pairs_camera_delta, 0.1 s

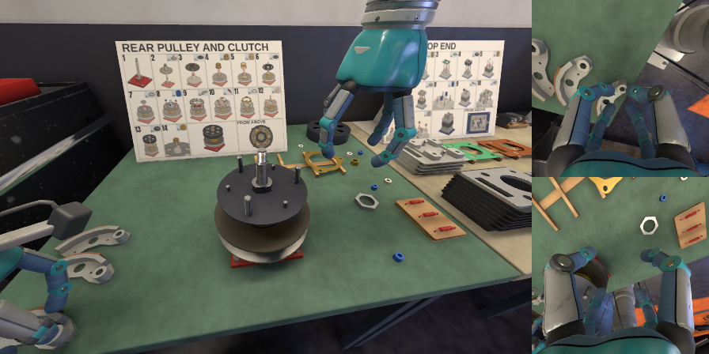R 124 -48 254, -1 79 62, 44 56 -71, 78, tips 0 -50 123, 44 0 124, 0 42 123, -41 0 123. L -236 149 176, 1 80 60, 98 12 -17, 26, tips 0 19 123, 20 0 123, 0 -20 123, -19 0 123. Base. Head -9 38. Camera 271, 0 -79 -62

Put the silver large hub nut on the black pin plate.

R: position x=+24 y=+17 z=+23 rotation rx=+0.0 ry=-15.4 rz=-12.0 grip=-14 thumb thumb_x=+0 thumb_y=+9 thumb_z=+0 index index_x=-11 index_y=+0 index_z=+0 middle middle_x=+0 middle_y=-5 middle_z=+0 ring ring_x=+5 ring_y=+0 ring_z=+0 | L: position x=+0 y=-1 z=+0 grip=+1 thumb thumb_x=+0 thumb_y=+0 thumb_z=+0 index index_x=+0 index_y=+0 index_z=+0 middle middle_x=+0 middle_y=+0 middle_z=+0 ring ring_x=+0 ring_y=+0 ring_z=+0 | base forward=+0 left=+0 turn_left=+0.0
